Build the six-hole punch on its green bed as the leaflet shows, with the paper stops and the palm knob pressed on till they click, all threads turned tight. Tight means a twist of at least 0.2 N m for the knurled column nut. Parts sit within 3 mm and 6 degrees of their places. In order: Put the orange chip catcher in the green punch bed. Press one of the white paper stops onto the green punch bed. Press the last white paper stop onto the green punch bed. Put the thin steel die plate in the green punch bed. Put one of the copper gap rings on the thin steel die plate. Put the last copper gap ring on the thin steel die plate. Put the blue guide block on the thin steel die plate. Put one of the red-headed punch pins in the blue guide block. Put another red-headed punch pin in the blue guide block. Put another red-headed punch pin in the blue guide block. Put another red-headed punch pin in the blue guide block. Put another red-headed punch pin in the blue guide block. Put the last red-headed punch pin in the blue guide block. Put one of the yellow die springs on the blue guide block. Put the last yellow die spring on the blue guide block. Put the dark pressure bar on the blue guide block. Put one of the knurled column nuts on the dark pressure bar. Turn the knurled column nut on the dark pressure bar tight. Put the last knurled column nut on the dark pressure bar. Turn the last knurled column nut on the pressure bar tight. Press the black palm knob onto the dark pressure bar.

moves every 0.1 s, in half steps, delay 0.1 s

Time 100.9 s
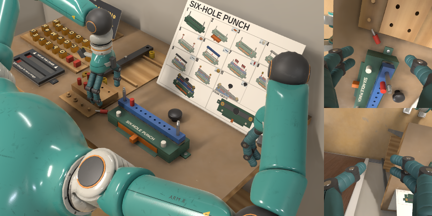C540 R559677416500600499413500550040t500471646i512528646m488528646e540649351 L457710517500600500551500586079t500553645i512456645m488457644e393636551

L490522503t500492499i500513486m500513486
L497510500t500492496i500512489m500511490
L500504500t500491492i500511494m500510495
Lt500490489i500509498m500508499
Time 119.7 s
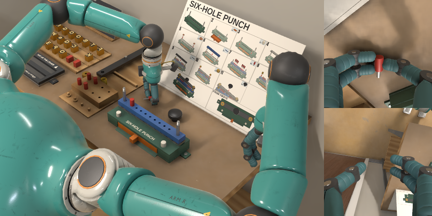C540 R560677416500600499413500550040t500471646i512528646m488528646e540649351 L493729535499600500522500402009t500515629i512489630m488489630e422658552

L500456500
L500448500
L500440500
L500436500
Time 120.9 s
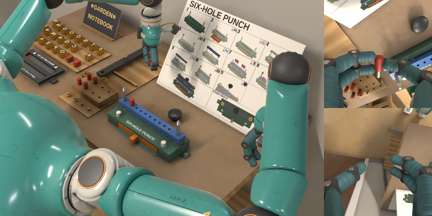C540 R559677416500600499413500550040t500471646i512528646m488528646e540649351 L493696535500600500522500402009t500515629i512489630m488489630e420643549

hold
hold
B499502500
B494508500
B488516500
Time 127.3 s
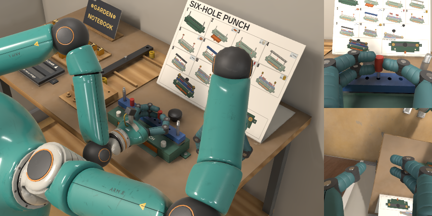C540 R535677420500600499413500550040t500471646i512528646m488528646e515649355 L501707493568503574574502432009t500515629i512489630m488489630e445645491

L500508500e501502491
L500510500e502502487
L500510500e502502487
hold
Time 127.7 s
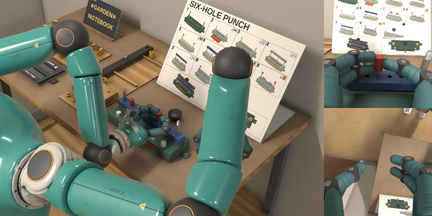C540 R535677420500600499413500550040t500471646i512528646m488528646e515649355 L501709493568503574574502432009t500515629i512489630m488489630e445646489

hold
hold
Lt500496498i500503498m500503498
L500500500t500499500i500501500m500501500
Lt500501500i500499500m500499500
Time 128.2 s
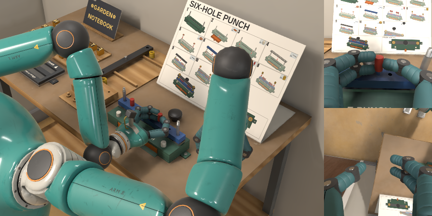C540 R535677420500600499413500550040t500471646i512528646m488528646e515649355 L501710493568503574574502432009t500515629i512488630m488489630e445646488

Lt500502500i500498500m500498500
Lt500503500i500496500m500496500
Lt500504500i500495500m500494500
Li500495500m500494500
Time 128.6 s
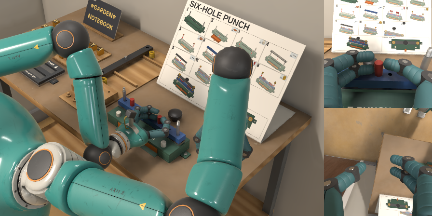C540 R535677420500600499413500550040t500471646i512528646m488528646e515649355 L501710493568503574574502432016t500518630i512485630m488485630e445646488

hold
Li500498500
hold
L497500498
L486500485
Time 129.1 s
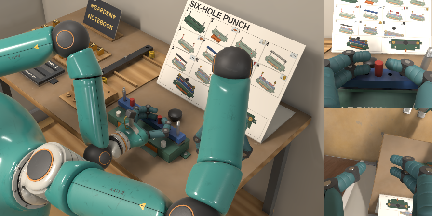C540 R535677420500600499413500550040t500471646i512528646m488528646e515649355 L501710493568503574574502432022t500520630i512482631m488481630e445646488

L477492474
L482462480
L491434491
L500428500495500504500
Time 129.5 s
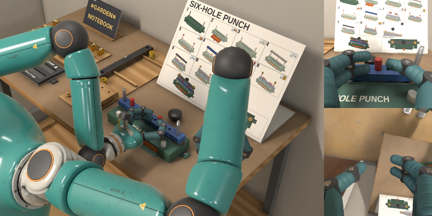C540 R535677420500600499413500550040t500471646i512528646m488528646e515649355 L498706489568503574574502432022t500520630i512481631m488481630e445644487

L503440502490500510500
L503460502483500517500
L502480501477500523500
L503488502473500525500
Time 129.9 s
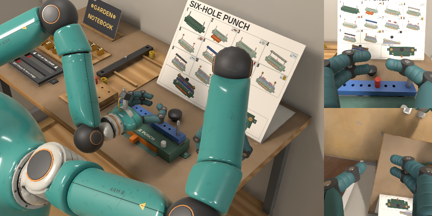C540 R535677420500600499413500550040t500471646i512528646m488528646e515649355 L498694489567513573573503432022t500520630i512481631m488481630e439632493

L503490502473500525500
L503490502472500526500
L502490504472500526500e478504565
L502490504472500526500e482514563
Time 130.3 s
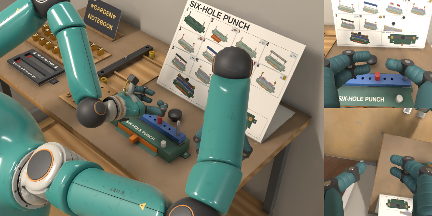C540 R535677420500600499413500550040t500471646i512528646m488528646e515649355 L498692489562540568573502432022t500520630i512481631m488481630e433626504

L504490505473500525500e480506549
L505488503473502525500
L503490502473502528500
L502490504474500526500
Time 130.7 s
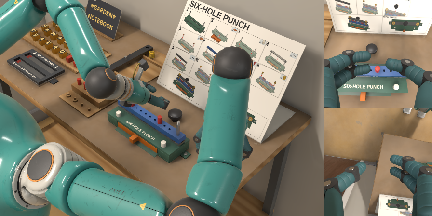C540 R535677420500600499413500550040t500471646i512528646m488528646e515649355 L499690490550567554572501431022t500520630i512481631m488481630e428628517

L504490505473500525500
L505492503472500526500
L505490503472500526500
L504492505472500526500
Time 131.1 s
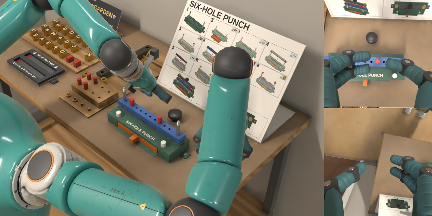C540 R535677420500600499413500550040t500471646i512528646m488528646e515649355 L499689490535585538572501431022t500520630i512481631m488481630e427631521

L504492505473500525500
L505492503474500526500
L505492503474500526500
L505494503472500526500e513512492
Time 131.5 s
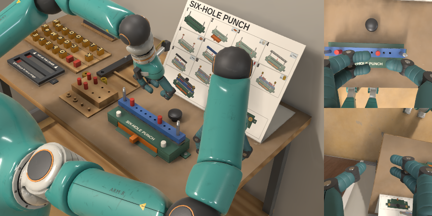C540 R535677420500600499413500550040t500471646i512528646m488528646e515649355 L499687491520595522572501431022t500520630i512481631m488481630e428635522

L504494505474500523500
L502494504479500519500
L502498501485500514500
L502498501493500507500
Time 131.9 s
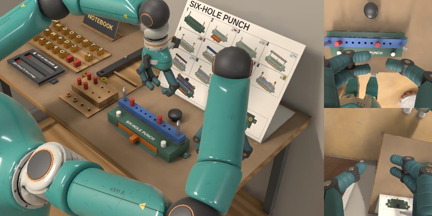C540 R535677420500600499413501550040t500471646i512528646m488528646e515649355 L500686491503600503572500430022t500520630i512481631m488481630e431638521

hold
L500500500
hold
Li500499501m500499501
Lt500507507i500492507m500492507
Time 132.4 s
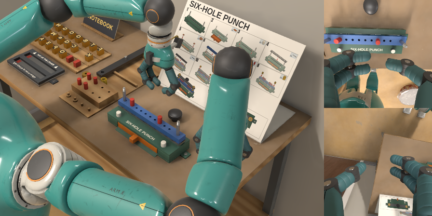C540 R535677420500600499413500550040t500471646i512528646m488528646e515649355 L500686491500600499572499430022t500520630i512481631m488481630e432639520

Lt500524516i500474516m500475516
Lt500542517i500461516m500462516
Lt500546509i500457509m500458509
Lm500471502
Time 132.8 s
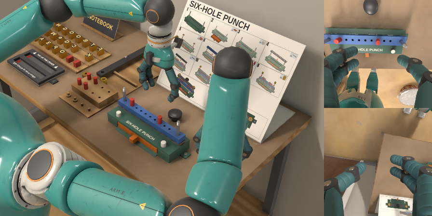C540 R535677420500600499413500550040t500471646i512528646m488528646e515649355 L500686491500600499572500430096t500558648i512445649m488445648e432639520

Lt500517497i500481498m500481498
Lt500506498
Lm500495499
L498500503500498500500t500495500i500505500m500505500
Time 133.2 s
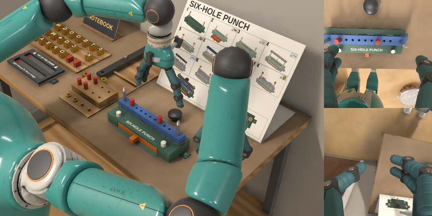C540 R535677420500600499413500550040t500471646i512528646m488528646e515649355 L500686491500600499572499430126t500575646i512426647m488427646e432639520

L490504510502492501500t500487500i500512500m500512500
L481508521502484501500t500487500m500512500
L464514541500470500500t500490499i500510499m500511499
L448520559498458499500t500493500i500510500m500511500
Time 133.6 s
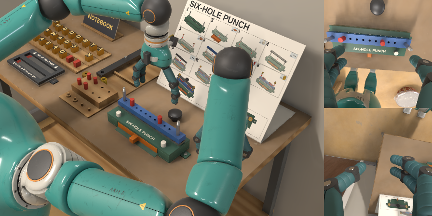C540 R535677420500600499413500550040t500471646i512528646m488528646e515649355 L497687494500600500578500437107t500562646i512438647m488439647e430639523

L435526572499448502500t500495500i500511500m500512500
L430526578499444502500t500495500i500512500m500512500
L429528580500442500500t500494500i500511500m500512500
L430528578500442500500t500493500i500511500m500512500e417498559
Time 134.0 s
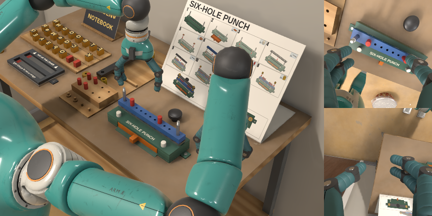C540 R535677420500600499413500550040t500471646i512528646m488528646e515649355 L483693510500600500596500472087t500555646i512451647m488452647e417639538

L429528577500442503500t500492500i500512500m500512500
L429526577500442503500t500491500i500512500m500512500
L429526580499442502500t500491500i500512500m500512500
L429528580500442500500t500491500i500512500m500512500
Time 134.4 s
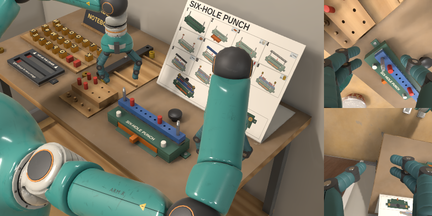C540 R535677420500600499413500550040t500471646i512528646m488528646e515649355 L465699528499600499598501520061t500545646i512466647m488468647e394640552

L431528576500442500500t500491500i500512500m500512500
L433528575499444502500t500488500i500507500m500505500e422506521
L443528563500454503500t500488500i500506500m500505500
L457528548502464501500t500488500i500504500
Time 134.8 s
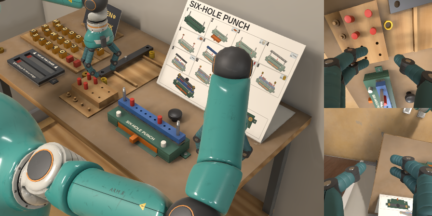C540 R535677420500600499413500550040t500471646i512528646m488528646e515649355 L452705542499600499584501554041t500534646i512476647m488477647e381642556

L475526529500480500500t500499499i500502499
L489522512500492500500t500496499i500506499m500505499
L498512503t500495500i500501500m500501500
L500504500t500496500i500502500m500502500
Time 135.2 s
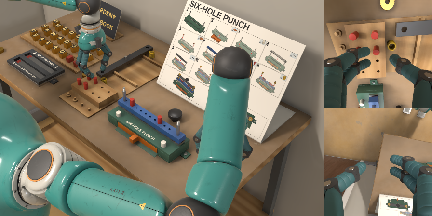C540 R535677420500600499413500550040t500471646i512528646m488528646e515649355 L447710547499600499576501565030t500527645i512480646m488481646e374644557

Lt500493498i500504499m500504499
Lt500499500i500499500m500499500
L500502500t500496500i500504500m500504500
L500510500500498500500m500504501
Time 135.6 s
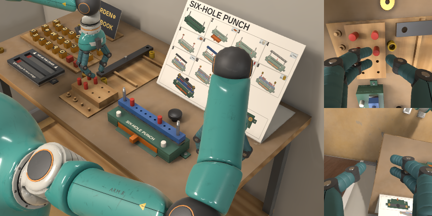C540 R535677420500600499413500550040t500471646i512528646m488528646e515649355 L447710547499600499576501565022t500522645i512482646m488482646e374644558

L501520498t500496500
L501526498t500496500i500504500m500505500
L500526500t500496501i500504501m500506500
L500520500t500496501i500504501m500506500
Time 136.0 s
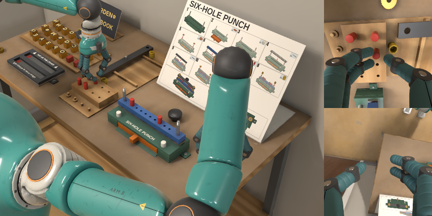C540 R535677420500600499413500550040t500471646i512528646m488528646e515649355 L447715547499600499576501566012t500517645i512486647m488488647e374646558

L500512500t500496500i500505500m500506500
Lt500494500i500506500m500506500
Lt500494500i500506500
Lt500498499i500502499m500502499
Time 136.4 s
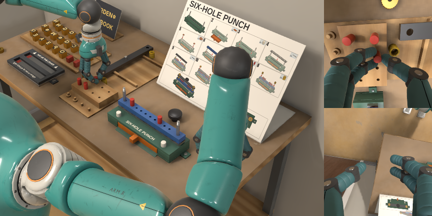C540 R535677420500600499413500550040t500471646i512528646m488528646e515649355 L447717547499600499576501565004t500513646i512490648m488494648e375647558

Lt500496497i500505497m500504497
L500498500t500493496i500507496m500506496
L500488500t500493497i500506497m500505498
L501472498
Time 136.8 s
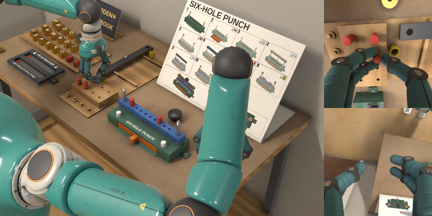C540 R535677420500600499413500550040t500471646i512528646m488528646e515649355 L447716547499600499576501565002t500512645i512491647m488495646e375647558

L509450491500496500500t500495498m500502500
L517438480500490500500
L536438459500482500500e537464482
L550448443502474501500
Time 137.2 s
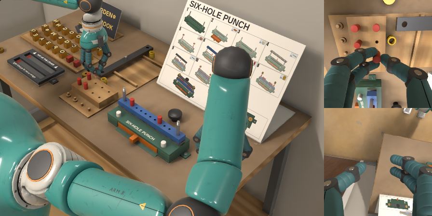C540 R534677420500600499413501550040t500471646i512528646m488528646e515649355 L451704543500600499571501571001t500512645i512491647m488496646e378641556

L560452432502470501500
L562456429500468500500
L562458429498466499500m500501499
L564462427498466499500
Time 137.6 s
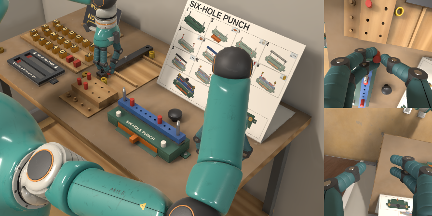C540 R535677420500600499413501550040t500471646i512528646m488528646e515649355 L463695530499600500555501584001t500512645i512491647m488496646e390636551

L566470424500466500500t500496499e573470449
L564484423500466500500
L557510433500468500500
L548538446500474500500
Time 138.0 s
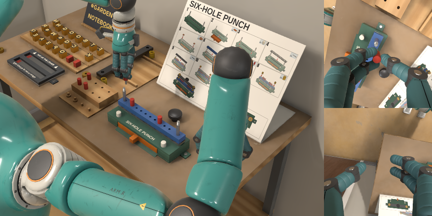C540 R535677420500600499413501550040t500471646i512528646m488528646e515649355 L478691512499600500529501596001t500512645i512491647m488496646e409631539

L530556468500484500500
L513558485
L503546495500498497500
L500528500
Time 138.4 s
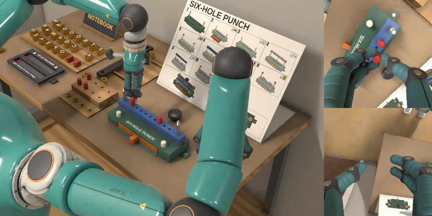C540 R535677420500600499413500550040t500471646i512528646m488528646e515649355 L483701508499600500522500598001t500512645i512491647m488496646e415634537

L500512500
hold
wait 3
L500502500
L501506498m500500501
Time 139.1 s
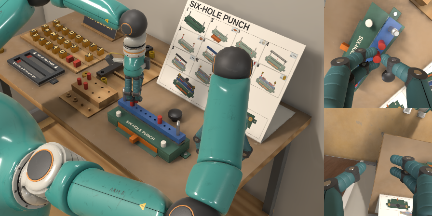C540 R535677420500600499413500550040t500471646i512528646m488528646e515649355 L483704508500600500522500598001t500512645i512491647m488496646e415636538

L501508498
L498510499
L498512499
L500512500
